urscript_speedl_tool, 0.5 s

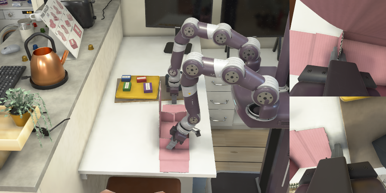R 118 1152 1638, 0 100 0, 7 0 100, 0. L 66 1144 1240, -51 86 4, 7 0 100, 7. Base. Camera 1164, -3 56 83, 100 5 0

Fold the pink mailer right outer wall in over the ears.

speedl(in_tool([-0.001, -0.025, -0.004, 0.00, 0.00, 0.00]), a=5) # right
rq_move(255) # right
speedl(in_tool([0.000, 0.000, 0.000, 0.00, 0.00, 0.00]), a=5) # left
rq_move(255) # left
set_base([0.000, 0.000, 0.000])
